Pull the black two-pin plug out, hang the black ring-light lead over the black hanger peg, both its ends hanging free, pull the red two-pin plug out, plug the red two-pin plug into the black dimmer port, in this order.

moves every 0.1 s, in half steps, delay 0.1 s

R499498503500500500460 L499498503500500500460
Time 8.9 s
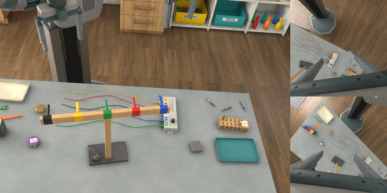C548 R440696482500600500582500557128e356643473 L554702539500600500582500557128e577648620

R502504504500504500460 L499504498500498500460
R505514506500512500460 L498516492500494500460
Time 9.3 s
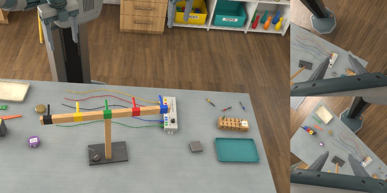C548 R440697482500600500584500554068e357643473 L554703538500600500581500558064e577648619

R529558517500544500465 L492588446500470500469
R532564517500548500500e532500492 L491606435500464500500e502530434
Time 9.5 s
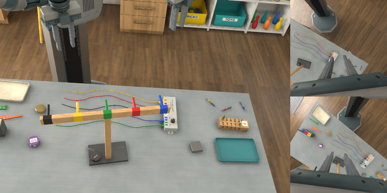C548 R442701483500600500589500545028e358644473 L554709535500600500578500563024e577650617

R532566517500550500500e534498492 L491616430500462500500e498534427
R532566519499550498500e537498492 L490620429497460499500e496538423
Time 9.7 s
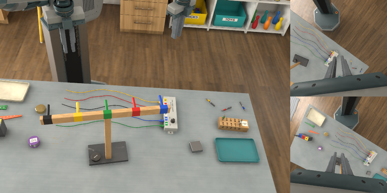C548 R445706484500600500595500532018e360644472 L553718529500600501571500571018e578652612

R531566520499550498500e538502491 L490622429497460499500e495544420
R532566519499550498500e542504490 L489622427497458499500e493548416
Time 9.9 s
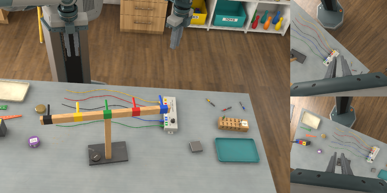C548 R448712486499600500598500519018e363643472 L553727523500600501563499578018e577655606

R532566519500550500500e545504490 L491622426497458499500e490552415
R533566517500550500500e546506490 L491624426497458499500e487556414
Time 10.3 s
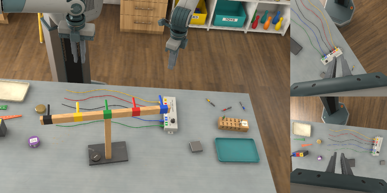C548 R453723488499600500600501491018e370643470 L551747511500600501543499590018e576662593

R532566519499550498500e554508490 L490624433497458499500
R532566519501550497500e554510490 L491628435497458499500
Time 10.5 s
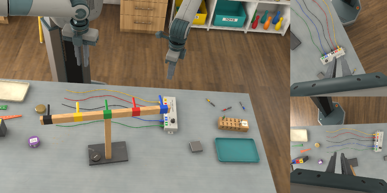C548 R456728490499600500597501477018e374643470 L551757505500600501532499595018e574667586

R532568519501550497500 L493624443497460499500
R532566519499550498500 L494620454497462499500
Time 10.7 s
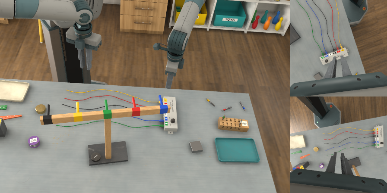C548 R458734491500600500593500463018e378644469 L550768500500600501521499598018e573672579

R532566519500550500500 L494600467497470499500
R532566519500550500500 L496576479497478499500
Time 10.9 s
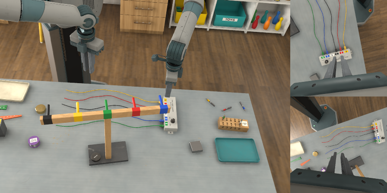C548 R461739492500600500587500451018e383645469 L550778496500600501510499599018e571678574

R532566517500550500500 L499546489497486499500
R532566517499550498500e562518497
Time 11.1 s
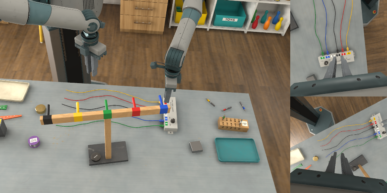C548 R464745494499600500579501439018e388646468 L550784494500600500504500600018e570683571

R530566518499550498500e563518499
R530568518499550498500e563520499
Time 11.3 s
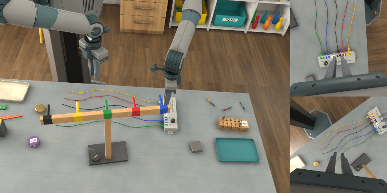C548 R466750495499600500570501429018e393647468 L550786494500600500502500600018e570685570

R529568517499550498500e562526497 L499496503500500500500
R528568515499550498500e562530497
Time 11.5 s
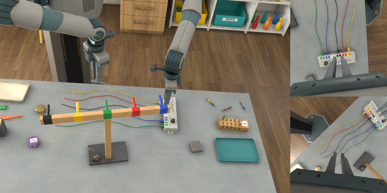C548 R469756496499600500559500420018e398648468 L550786494500600500502500600018e570685570

R525570514499550498500e560532498 L498498501
R523570513500550500500e557534497
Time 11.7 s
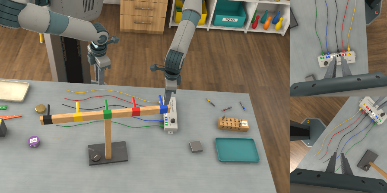C548 R471761497500600500547500412018e403650468 L550786494500600500502500600018e570685571

R521572514500550500500e554542495
R519572510500550500500e542562485
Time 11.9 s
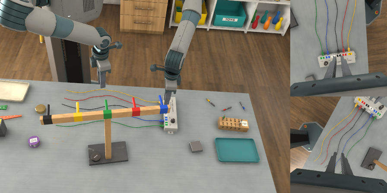C548 R473767498499600500535500406018e408653468 L550786494500600500502500600018e569685570

R514566511499544498500e528570481
R511554508499536498500
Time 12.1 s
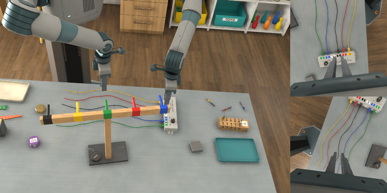C548 R475773499499600500521500402018e412656468 L550786494500600500502500600018e569685570

R505536506499524498500
R502518504
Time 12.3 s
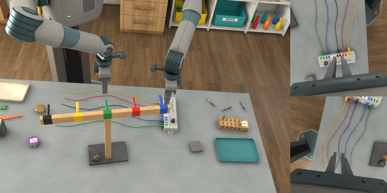C548 R476778499499600500511500401018e414662466 L550786494500600500502500600018e569685570

hold
hold
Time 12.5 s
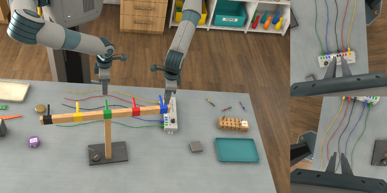C548 R476779500500600500508500400018e415664466 L550786494500600500502500600018e569685570

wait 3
L497496504
R496496502
hold
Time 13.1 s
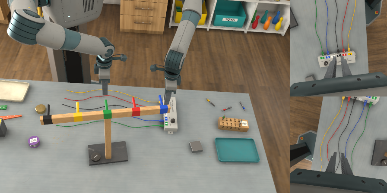C548 R476779500500600500508500400018e415664466 L550786494500600500502500600018e569685570

hold
hold
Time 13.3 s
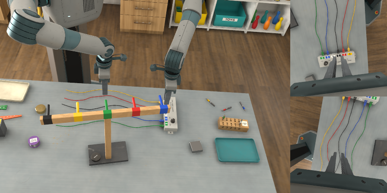C548 R476779500500600500508500400018e415664466 L550785494500600500502500600018e570685571

L496500502
L494510501
L488524502
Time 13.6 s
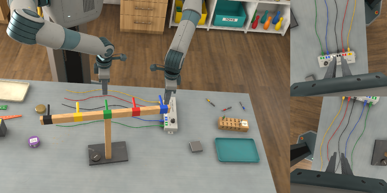C548 R476779500500600500508500400018e414664466 L550785494500600500502500600018e570685571

L479546502e490528480
L474562502e486532478
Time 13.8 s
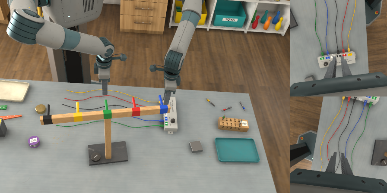C548 R476779500500600500508500400018e414664466 L549787494500600500502500600018e569686570

L477566503
L481562503
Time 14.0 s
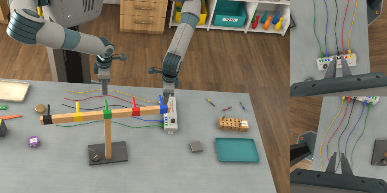C548 R476779500500600500508500400018e415663466 L547791494500600500502500600018e569688569

L489550501
L495544503
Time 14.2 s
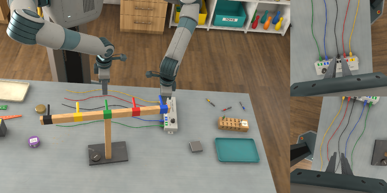C548 R476779500500600500508500400018e414664466 L546797494500600500502500600018e568690567

L498538501
L498532501
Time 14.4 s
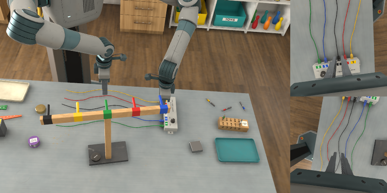C548 R476779500500600500508500400018e414664466 L545801494500600500502500600018e567693566

hold
L498510501
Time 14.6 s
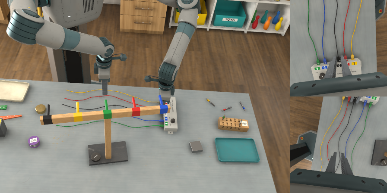C548 R476779500500600500508500400018e414664466 L545804494500600500502500600018e567695566

hold
hold
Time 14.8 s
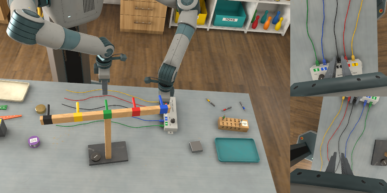C548 R476779500500600500508500400018e414664466 L545805494500600500502500600018e567696566

L499498503
hold
L499498503500500500482
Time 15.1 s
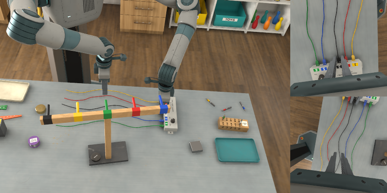C548 R476779500500600500508500400018e414664466 L545805494500600500502500600018e567696566

hold
hold
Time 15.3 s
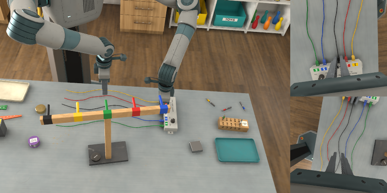C548 R476779500500600500508500400018e414664466 L545805494500600500502500600011e567696566

hold
L495498503
L488498504
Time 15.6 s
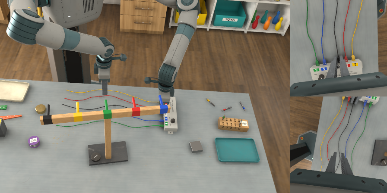C548 R476779500500600500508500400018e414664466 L545805494500600500502500600011e567696566

L481498503
L472496503
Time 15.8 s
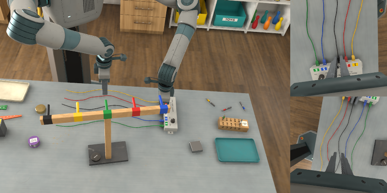C548 R476779500500600500508500400018e414664466 L545805494500600500502500600011e567696566

L466498504
L463502503
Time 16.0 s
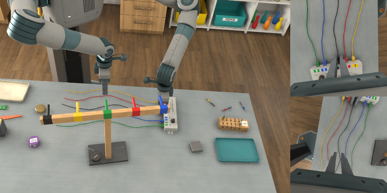C548 R476779500500600500508500400018e414664466 L543805494500600500502500600011e567696565

R498498501 L476504501
hold
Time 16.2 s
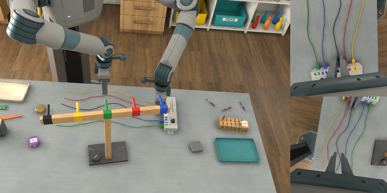C548 R475779500500600500508500400018e414664466 L540806494500600500502500600011e566696565

L494502501
hold
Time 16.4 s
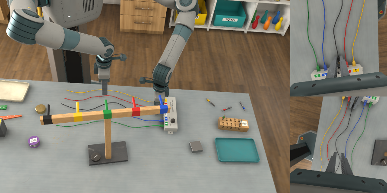C548 R476779500500600500508500400018e414664466 L539806494500600500502500600011e565696564

R499498503
hold
